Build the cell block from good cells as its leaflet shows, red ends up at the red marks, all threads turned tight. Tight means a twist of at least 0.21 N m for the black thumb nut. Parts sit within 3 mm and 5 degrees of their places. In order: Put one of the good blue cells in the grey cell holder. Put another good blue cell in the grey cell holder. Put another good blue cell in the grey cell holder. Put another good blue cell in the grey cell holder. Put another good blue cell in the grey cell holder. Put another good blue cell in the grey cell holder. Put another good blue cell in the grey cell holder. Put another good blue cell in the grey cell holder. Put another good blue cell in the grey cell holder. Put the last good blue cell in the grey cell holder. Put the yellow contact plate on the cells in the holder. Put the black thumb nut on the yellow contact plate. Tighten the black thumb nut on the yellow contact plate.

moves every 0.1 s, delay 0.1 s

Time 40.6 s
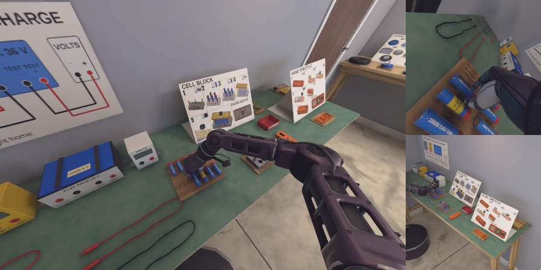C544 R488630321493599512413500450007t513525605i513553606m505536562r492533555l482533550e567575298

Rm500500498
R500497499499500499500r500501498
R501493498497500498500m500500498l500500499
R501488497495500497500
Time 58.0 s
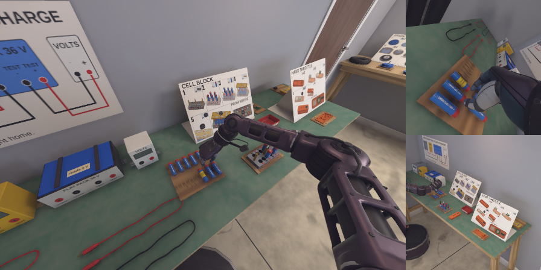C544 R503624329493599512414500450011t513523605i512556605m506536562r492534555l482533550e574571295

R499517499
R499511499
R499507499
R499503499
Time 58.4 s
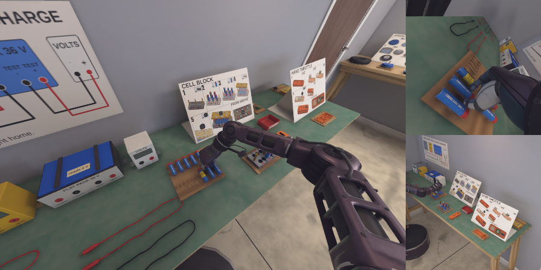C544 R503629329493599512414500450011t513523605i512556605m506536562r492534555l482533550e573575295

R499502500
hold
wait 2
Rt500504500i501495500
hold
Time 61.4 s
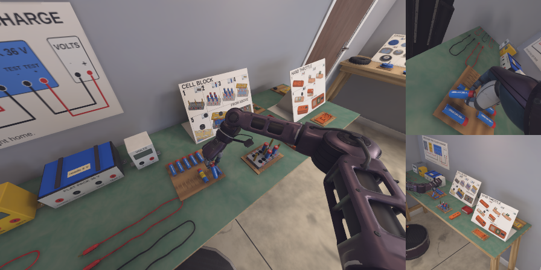C544 R508614323502600496413499450005t513527604i513553605m506536557r492534551l482533546e575561296

R541453507512504507500
R553465510515505509500m500501498r500501498l500501499
R561480512517506509500
R565492513518506509500e542506456
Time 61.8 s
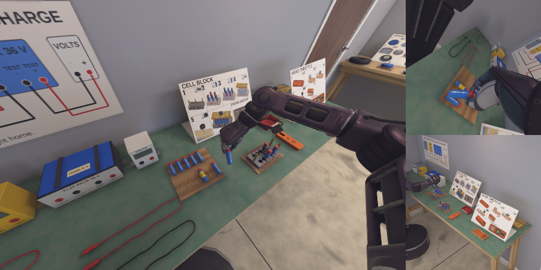C544 R527595328491599514411499455006t513527604i513553605m506537553r492535548l482535544e594553282

R565497513518506508500
R561498512517506508500r499501499l500500499
R555500511515506507500
R540505508511504505500
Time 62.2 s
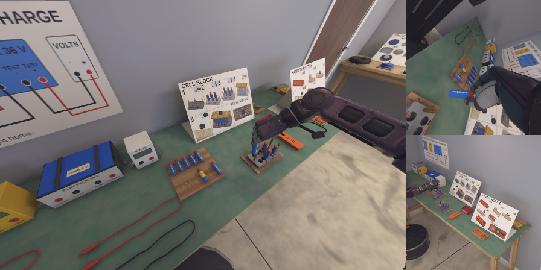C544 R552593334482590539407497462006t513527604i513553605m506537553r492536547l482535543e606557266

R524510505507502502500
R510511502504501500500
R503509501
R500505499e501499498
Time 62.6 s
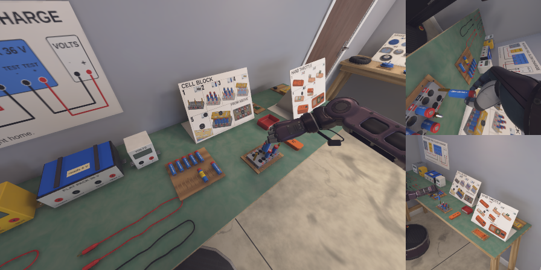C544 R561596336480586547406497465006t513527604i513553605m506537553r491536547l482535543e607559263

R499503499
hold
hold
hold
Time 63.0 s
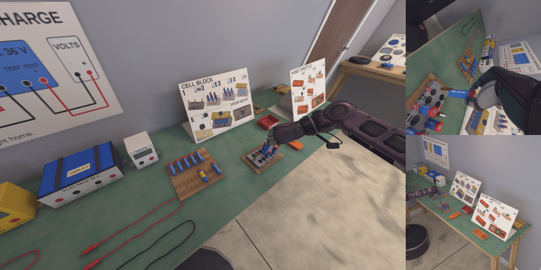C544 R562598337480586547406498465006t513527604i513553605m506537553r491536547l482535543e608560263

R499505499501501501500
R499512498503501502500
R499522498
R499528499502500501500
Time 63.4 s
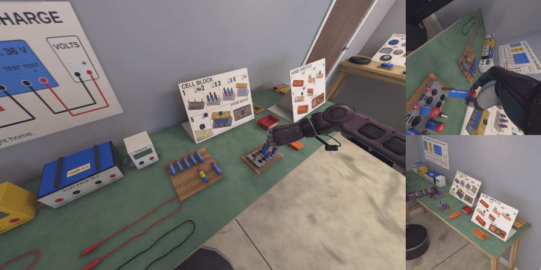C544 R562602336479584549406497466006t513527604i513553605m506537553r491536547l482535543e608562261

R499527500
R499521500
R499513499
R498509499
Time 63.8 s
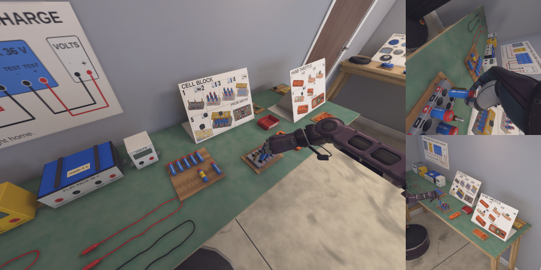C544 R562612336478584550406496466006t513527604i513553605m506537553r491536547l482535543e608567261

R499504499
R499502499
hold
hold
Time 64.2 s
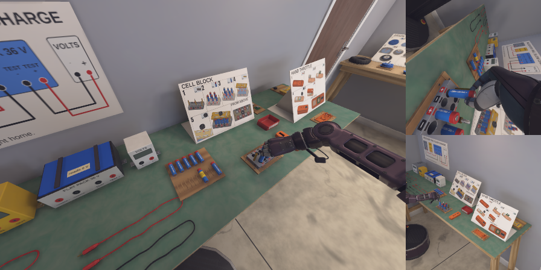C544 R562614336479584550406497466006t513527604i513553605m506537553r491536547l482535543e608567262

hold
R499500500
R499501500
R499502499
R500503499
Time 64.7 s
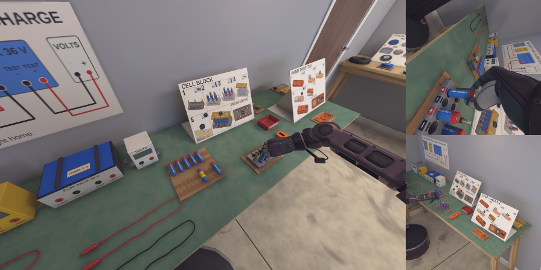C544 R562614336479584550406497466006t513527604i513553605m506537553r491536547l482535543e607568262

hold
R499502500
R498503500e500497500
R499505500
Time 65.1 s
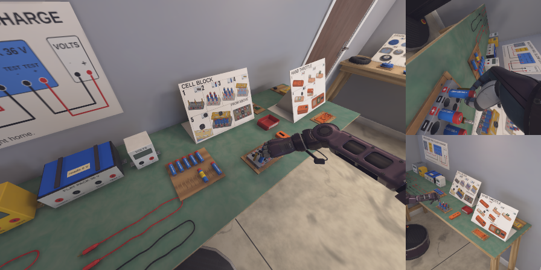C544 R562616336479584550406496466006t513527604i513553605m506537553r491536547l482535543e607568262

R499505499
R499506499
R499505499
R499505500
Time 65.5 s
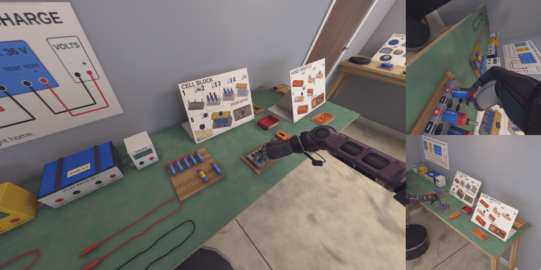C544 R562618336479584550406497466006t513527604i513553605m506537553r491536547l482535543e607568262

R499504499
R499503499
hold
hold
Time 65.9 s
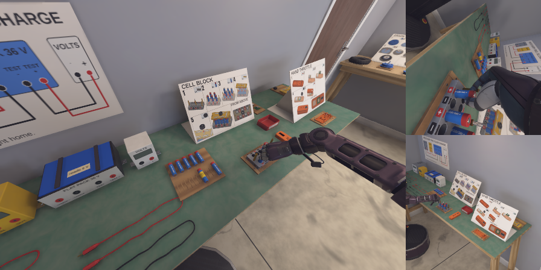C544 R562620336479584550406497466006t513527604i513553605m506537553r491536547l482535543e607569262

hold
Rt500504499i500496499
Rt500499500i500501500
Rt500498500i500502500
Rt500498500i500502500
hold
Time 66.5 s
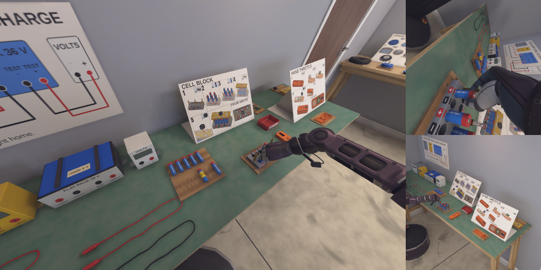C544 R562620336479584550406497466009t513524604i513555605m506537553r491536547l482535543e607569262

hold
R499495500t500499500m500499504r500500503l500499503
R499488500m500500505r500499503
R496476499t500499500m499500505r500498506l501498505
R491465499498499499500t500498500i500501500r500500503l500500503
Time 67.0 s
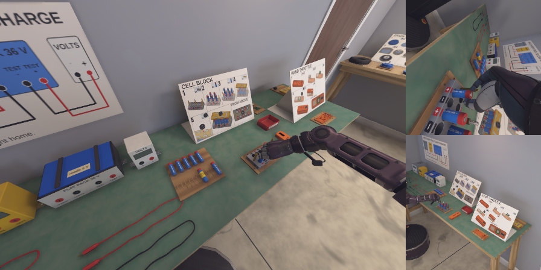C544 R561615336479584550406497466010t512523604i513556605m506537558r491535551l482534546e607567262

R475467499495497497500m500500502r500500503l500500502
R453481499490495495500i500501500m500500502l500500501e486484528
R437494499487494494500r500500502l500500501
R433500499486494493500m500500502
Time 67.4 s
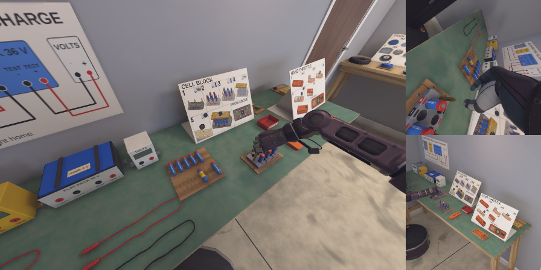C544 R546606336481590539408498461012t512522604i513557605m505537560r491535554l481533548e602561271

R432501498486493492500m500500502l501500501
R432501497486493492500r500499501e456490546
R437505498487494492500
R446512498489495493500m500500501l500500501
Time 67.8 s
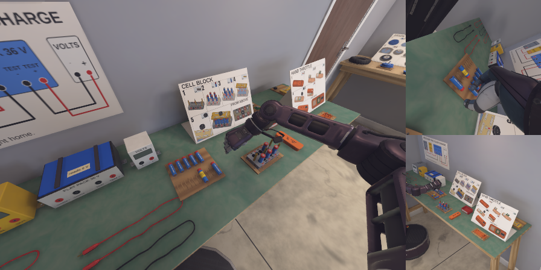C544 R520608334489598519412500453012t512522604i513557605m505537562r491534555l482533549e586559289

R462517498493497496500
R479519498497498498500l500499501
R493516499
R498511499500500500500
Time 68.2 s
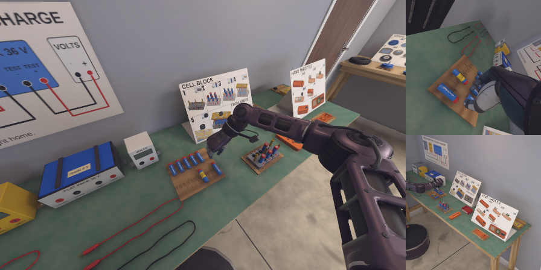C544 R510616334493599512414500450012t512522604i513557605m505537562r491534555l482533550e576562295

R499506499
R498504499
hold
R499500499
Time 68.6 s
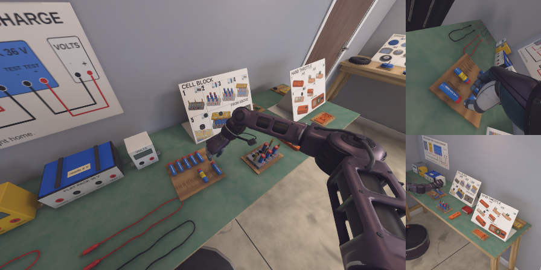C544 R510618334493599512413500450012t512522604i513557605m505537562r491534555l482532550e576564295

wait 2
R499500499
R499504499e499499501
R499510499
R498518499
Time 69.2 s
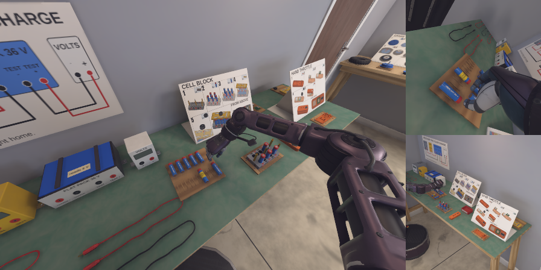C544 R510618334493599512413500450012t512522604i513557605m505537562r491534555l482532550e576563295

R498524499
R498522499
R499517499
R499511499
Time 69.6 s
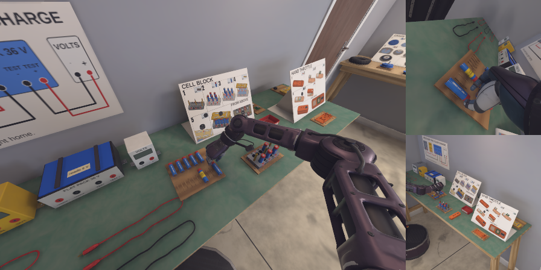C544 R510627333493599512413500450012t512522604i513557605m505537562r491534555l482532550e575569295

R499506500
R498503499
R499502499
R499501499
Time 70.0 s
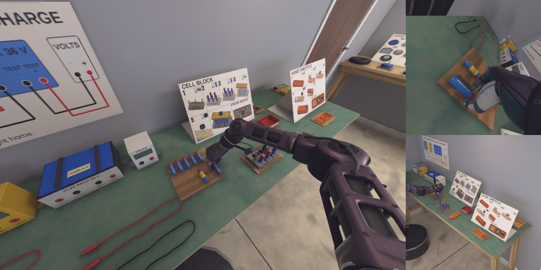C544 R510630334493599512413500450012t512522604i513557605m505537562r491534555l482532550e574570295

hold
hold
Rt500504500i500495500
hold
Rt500504500i500495500
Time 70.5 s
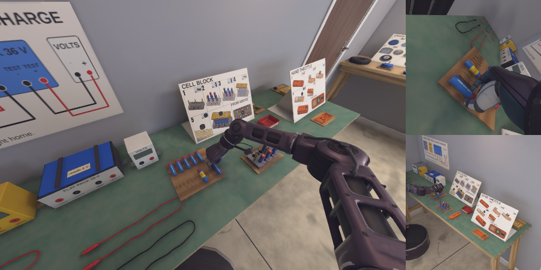C544 R510630334493599512413500450008t512524604i513554606m505537562r491534555l482532550e574570295

Rt500503500i500496500
Rt500501500i500496499m500500499l500500499
Rm500500498r500500499
R499497499499500499500r500500498l501501498
R500493498497500497500t500502499i500498499m500500498
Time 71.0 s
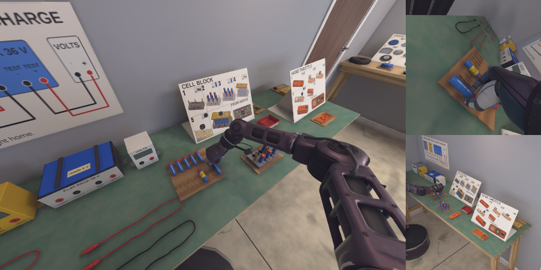C544 R510630334493599512413500450008t512524605i513552606m505537561r491534555l482533550e574570295

R500489497495500497500
R501486496494500497500e496488504
R502485494494500496500
R503485491494500496500
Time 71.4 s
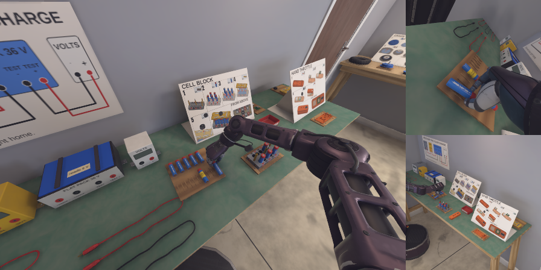C544 R511626332497600505413500450008t512524604i513552605m505537560r491534553l482533548e573566297

R504486489494500496500
R506488488494500497500
R505491490495500497500
hold
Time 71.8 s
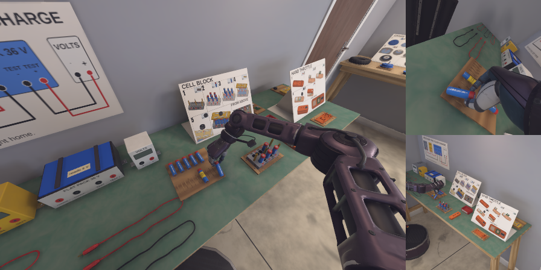C544 R513621328502600497413500450008t512524604i513552605m505537560r491534553l482533548e575563296

hold
R498500499
hold
Rt501504499i501497499
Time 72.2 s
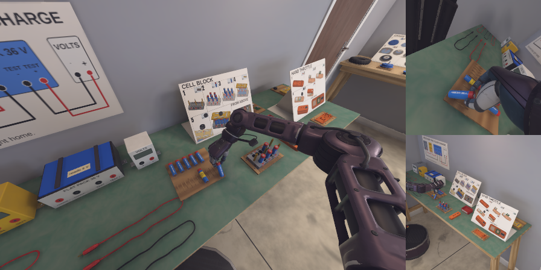C544 R513620327503600495413500450008t512524604i513552605m505537560r491534553l482533548e574563296

Rt501509498i501492498m500500498r500501498l500500498
R499498499m500500497r500500498
R501492500t501509498i501492498r500500498
R503483501t501509498i501491498m500500497r500500498l500500498
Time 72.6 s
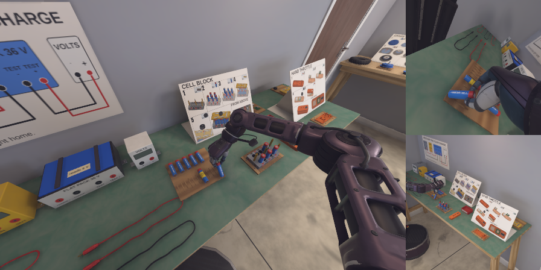C544 R514620327503600495413500450006t512525604i513552605m506537558r492534552l482533547e575562296

R508468503501502501500i501491497r500500498
R513455504503506502500m500500498r500500498l500501498
R521448507507513504500m500500498r500501498e527460481
R529451509510519505500e535462472
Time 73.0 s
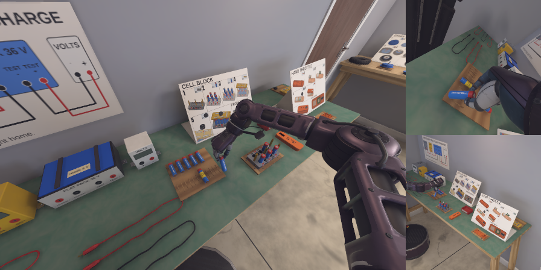C544 R518606329501600498411500455006t512525604i513551605m506537555r492534549l482534544e581553292

R536466512513524505500e540480466
R540484514515525505500m500501499r500501499l500501499
R543496516516526503500
R543499516516526502500
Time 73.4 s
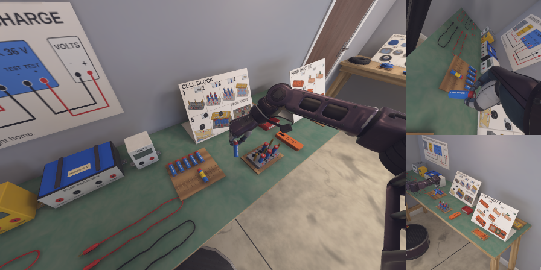C544 R533595335496598518401499486006t512525604i513551605m506538553r492535548l482535544e597548278

R542499515516526500500
R541499515516525499500
R539499515515524498500e516496473
R535500513513522497500
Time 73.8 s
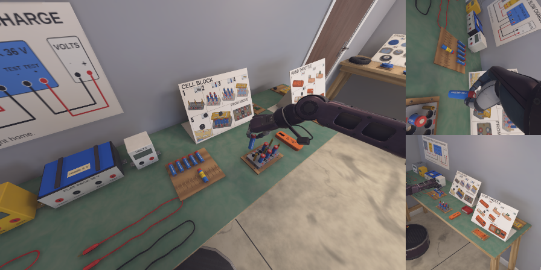C544 R550594343506592539402498521007t512525604i513551605m506538553r492535548l481535543e605548266

R526504510510517497500
R516509506507511498500
R507511503
R503509501501502499500
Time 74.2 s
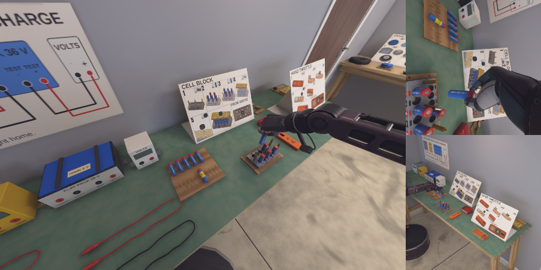C544 R560597347518586547409496541007t512525604i513551605m506538553r492535548l481535543e607549262

R500506500
hold
hold
R499500500
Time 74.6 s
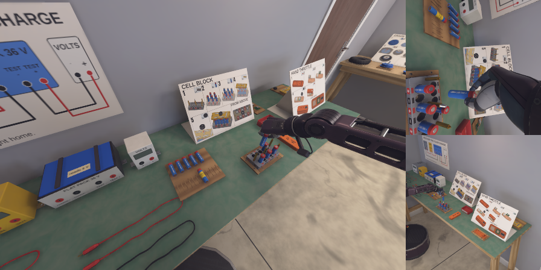C544 R561599347519586547409497542007t512525604i513551605m506538553r492535548l481535543e607549262

hold
hold
hold
R498505498502501499500
R498511498504501499500
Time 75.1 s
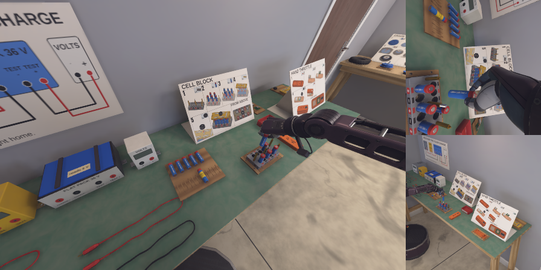C544 R561600347519586548409497542007t512525604i513551605m506538553r492535548l481535543e607550262

R498521498503500499500
R499527498502500499500
R499526499
R498520499
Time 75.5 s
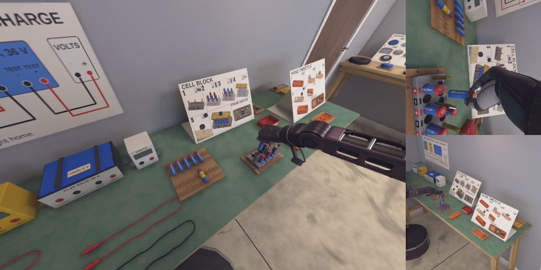C544 R561609347520584551409497542007t513525604i513551605m506538553r492535548l481535543e608554262

R498513500e498503504
R498508499
R499504499
R499502499
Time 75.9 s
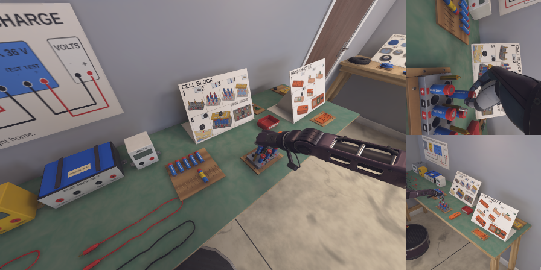C544 R561614347520584551409497542007t513525604i513551605m506538553r492535548l481535543e607555263

hold
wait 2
R499500499
R499501499
R499502500
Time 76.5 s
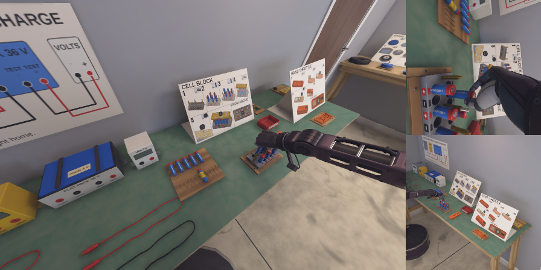C544 R561614347520584551409497542007t513525604i513551605m506538553r492535548l481535543e607556263

R499503500
R498503499
R499502499
R499502499
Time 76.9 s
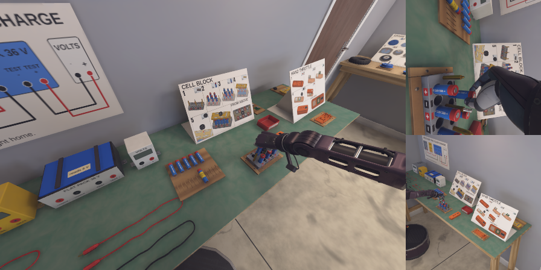C544 R561616347520584551409496542007t513525604i513551605m506538553r492535548l481535543e607556264

R499504500
R499505500
R499506499
R499506499
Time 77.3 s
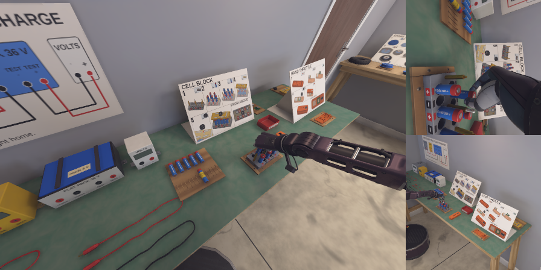C544 R561618347520584551409497542007t513525604i513551605m506538553r492535548l481535543e607558264

R499505499
R498504500
R498503499
hold
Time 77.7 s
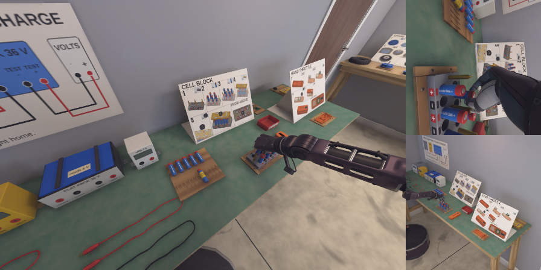C544 R561620347520584551409496542007t513525604i513551605m506538553r492535548l481535543e607559264

hold
Ri501493498r500501499
Rt500505499i500496499
Rt500499500i500501500r500499500
